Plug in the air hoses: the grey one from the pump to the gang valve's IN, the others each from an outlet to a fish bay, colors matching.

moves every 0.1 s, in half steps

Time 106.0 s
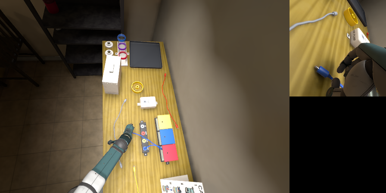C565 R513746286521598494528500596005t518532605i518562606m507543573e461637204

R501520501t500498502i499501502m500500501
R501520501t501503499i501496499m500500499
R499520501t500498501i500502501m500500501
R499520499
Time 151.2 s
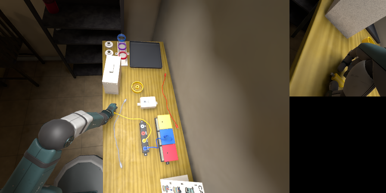C565 R481753325513599496534500594015t517526607i517567608m506544574e448621266

R513500526510528519500
R513500526511528518500
R512498523509526517500
R510492515506522513500
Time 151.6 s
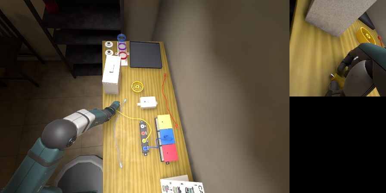C565 R483753331498600501553500585015t517526607i517567608m506544574e450624267

R507484508507514508500
R505472496502506504500
R506460485500502500500
R515454474498498496500
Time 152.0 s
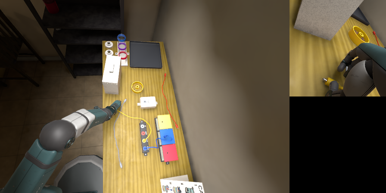C565 R484748331495600504559500581015t517526607i517567608m506544574e449620265

R522458466496496495500
R521468471496498495500
R514480480498498496500
R508490491
